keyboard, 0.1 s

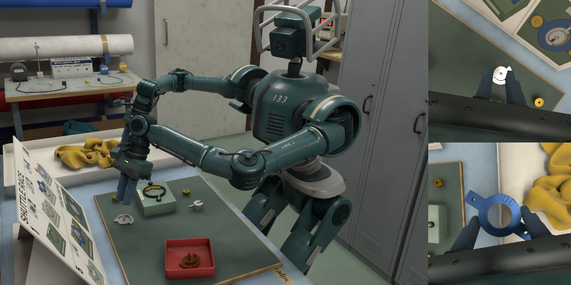R -279 547 1234, -31 92 -25, -60 2 80, 71. L -229 564 918, -25 93 -28, -74 0 67, 22. Base. Camera 659, 1 39 92, 100 -3 0

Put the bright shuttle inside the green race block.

R> x10 L> a2 f9 w2 q1
